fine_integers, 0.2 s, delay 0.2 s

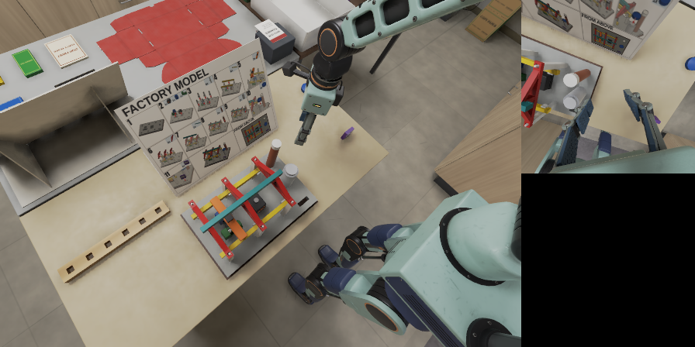R 472 25 172, -1 0 -100, 60 -80 -1, 70. Base. Camera 283 408 741, 24 -32 -92, -63 -77 10
47172,2512,17229,-29748,-9994,152,7037,0,0,0

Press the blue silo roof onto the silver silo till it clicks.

53926,-6984,17256,-29633,-10386,19,7036,-11,5,0
